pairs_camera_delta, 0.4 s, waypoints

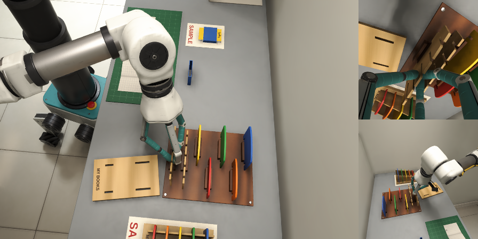R -17 91 656, 12 73 67, 99 0 -17, 0, tips 0 -5 198, 3 5 199, -3 5 199. Base. Camera 698, 2 -44 -90

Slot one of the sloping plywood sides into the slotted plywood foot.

position x=-16 y=-5 z=-12 rotation rx=+1.8 ry=-5.8 rz=-14.4 grip=+77 thumb thumb_x=+0 thumb_y=+39 thumb_z=-21 index index_x=-46 index_y=-31 index_z=-35 middle middle_x=+47 middle_y=-31 middle_z=-35 | base forward=+0 left=+0 turn_left=+0.0
